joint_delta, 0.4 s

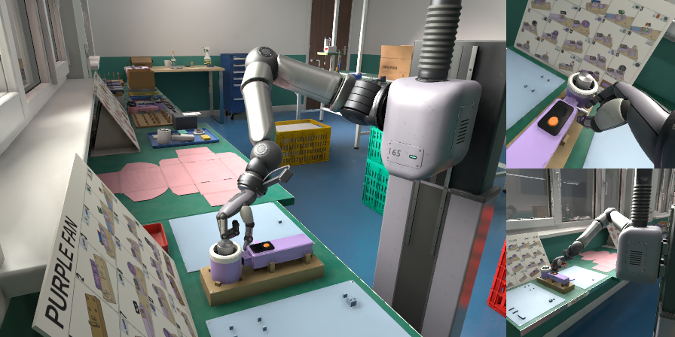R joints 123 46 33 119 33 34 -45, 519 -104 61, 14 45 -88, 96 -29 1, 8, tips 12 25 105, 13 55 105, 5 37 57, -9 34 51. Torso joints 663. Base. Camera 878 379 448, -59 -73 -35, -78 63 1

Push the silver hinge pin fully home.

R519534476519486493487499t500500500i500499500m500499504r501500503 B500500500
